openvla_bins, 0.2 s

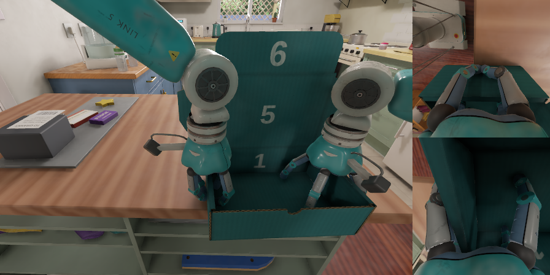R 230 110 388, 2 85 52, -73 -34 59, 126, tips 0 -73 124, 73 0 123, 0 73 123, -73 0 123. L 1 105 361, 0 86 51, -74 -35 58, 21, tips 0 8 124, 7 0 124, 0 -26 123, -27 0 123. Base. Head 0 31. Camera 1149, 0 -85 -52

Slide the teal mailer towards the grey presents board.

129 112 119 128 128 128 241 128 128 128 128 128 128 128 128 128 128 128 128 127 127 128 128 128 128 31 128 128 128 128 128 128 128 131 128 130 128 128 128 128 128 128 128
